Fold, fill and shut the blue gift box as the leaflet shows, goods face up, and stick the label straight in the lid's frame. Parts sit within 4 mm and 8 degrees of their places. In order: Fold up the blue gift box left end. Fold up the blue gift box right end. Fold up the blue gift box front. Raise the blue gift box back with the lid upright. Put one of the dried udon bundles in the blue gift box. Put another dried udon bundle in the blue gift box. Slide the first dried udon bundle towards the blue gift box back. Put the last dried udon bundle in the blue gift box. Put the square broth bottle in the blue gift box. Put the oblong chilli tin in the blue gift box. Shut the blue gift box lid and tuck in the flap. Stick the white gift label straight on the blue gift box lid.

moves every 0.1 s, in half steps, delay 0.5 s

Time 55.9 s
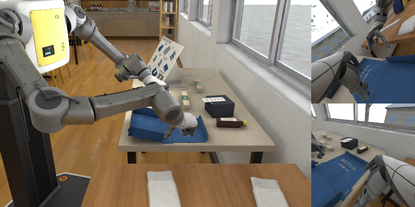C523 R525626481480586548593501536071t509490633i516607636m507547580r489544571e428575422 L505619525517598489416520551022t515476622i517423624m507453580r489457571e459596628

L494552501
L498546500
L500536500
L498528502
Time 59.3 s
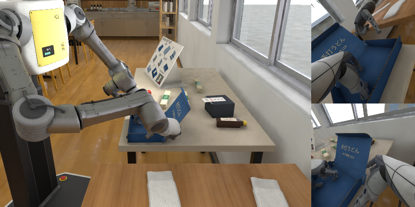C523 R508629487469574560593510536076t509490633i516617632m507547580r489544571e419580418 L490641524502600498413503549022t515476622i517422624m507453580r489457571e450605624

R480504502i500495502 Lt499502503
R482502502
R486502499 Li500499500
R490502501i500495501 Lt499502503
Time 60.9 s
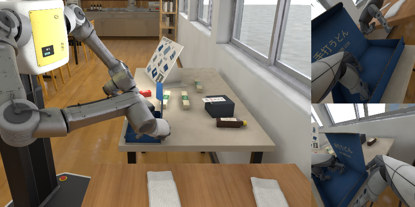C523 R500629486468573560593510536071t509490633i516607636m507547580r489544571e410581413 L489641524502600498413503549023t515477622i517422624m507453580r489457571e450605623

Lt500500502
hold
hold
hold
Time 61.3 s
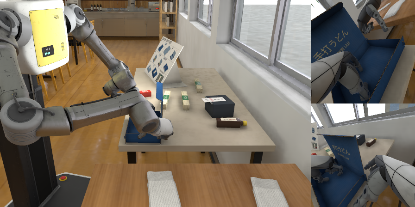C523 R501629486468574560593510537073t509490633i516611635m507547580r489544571e413580414 L489641524502600498413503549023t515477622i517422624m507453580r489457571e450605623

Lt500499502
Li500501500
hold
hold
hold
hold
Li500500499
hold
hold
Li500500501
Lt500498502
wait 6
Li500499500
hold
Li500499499
Lt500498501
hold
Li500501500
Li500501501
R500498496 L502504502
R501492486 L502486502
R500488476 L502460502
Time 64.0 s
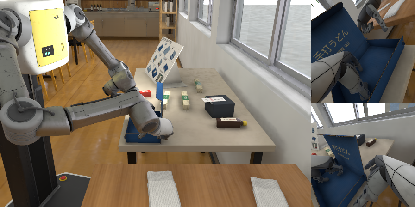C523 R501629486468574560593510537074t509490633i516612634m507547580r489544571e413580414 L489641524502600498413503549023t515476622i517422623m507453580r489457571e450605624

R498486474 L498430502t500501500e525482492
R496486474 L496416500e535476489
R498486476 L498414500e537476483
R498490482 L498432500e531482483
R499494490 L498460500e519488488
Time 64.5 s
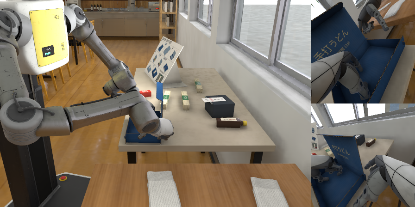C523 R502628484468574560593510536074t509490633i516612634m507547580r489544571e412580414 L490640524502600498413503549021t515475623i517422624m507453580r489457571e450605623

L498484502
hold
hold
hold
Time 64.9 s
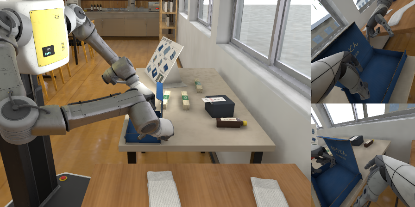C523 R502626479468574560593510536074t509490633i516612634m507547580r489544571e411577411 L490624524503600498413504548022t515476623i517423624m507453580r489457571e456601622

hold
hold
L498498500
hold
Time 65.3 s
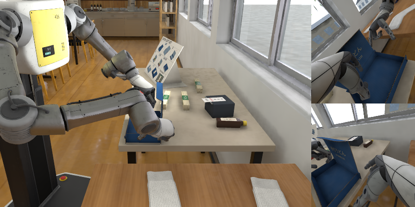C523 R502625477468574560593510537074t509490633i516612634m507547580r489544571e411577411 L490619524503600498413504549022t515476623i517423624m507453580r489457571e458600621

hold
L498498502
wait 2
Lt500501500i500499501
Lt499505504i500493506m500500508
Lt497515510i502481511m499492529
Lt495527511i506472510m499464549
Lt495527506i505477505m501438544
Li505487500m501444524
Lt499508498i504495499m501471504
Lt500503499m500490499
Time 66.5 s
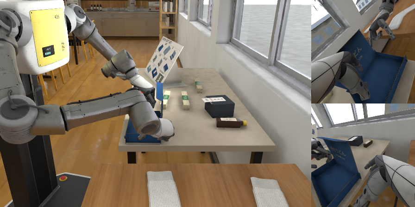C523 R502625477468574560593510537074t509490633i516612634m507547580r489544571e411577411 L490619524503600498413503549024t515477624i517420626m507453582r489457571e458600620

hold
Lt500498500m500501500
R498484498495502494500 L495490508495496490500t501494500i500503500m500507500
R495464494491506489500 L491478517488494477500t501491500i500507500m500510500
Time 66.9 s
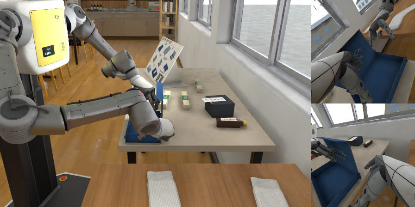C523 R502625477468574560593510537074t509490633i516612634m507547580r489544571e411577411 L490619524503600498413503549097t509507634i523390636m507398636r489457571e458600620

R491448485484510481500 L485476537481492466500t502490500i500509500m500511500
R488438475480514476500 L483486560474488458500t502490500i500507499m500511500
R486432459477516470500 L485500586474484454500t502489500i500507499m500511500e395514612
R485432445475518462500 L490512609476480450500t502489501i500508500m500511501e377498625
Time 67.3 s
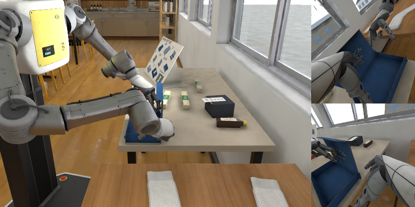C523 R502625477468574560593510537074t509490633i516612634m507547580r489544571e411577411 L490619524503600498413503549104t509509633i526388635m507389635r489457571e458600620

R482432435472518458500 L501520622482478453500t502489501i500510500m500511500e380480623
R478436430474518458500 L515522629491478461500t501491500i500510500m500505500e403466605
R480444428476518458500 L537520627497476470500t500497500i500511500m500505500e439458582
R480454428478516460500 L555514624504474480500t500498500i500505500e469456561
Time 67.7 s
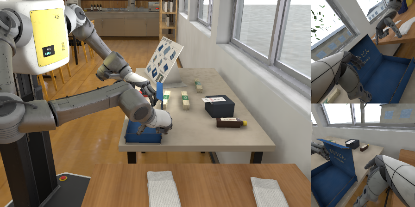C523 R501616473482583553596502529074t509490633i516612634m507547580r489544571e404572404 L489615531526596486413529540080t511497633i525399636m507402635r489457571e447604631

R480460432479512464500 L571506618511474489500t500498500i500505500e494456545
R478464436481512468500 L578500612516476495500t500494499m500503499e513458535
R477468442485510471500 L586496607520476500500t500501500i500501500m500501500e529458528
R475474444488508473500 L591492602522478504500t500501500m500499500e538456521
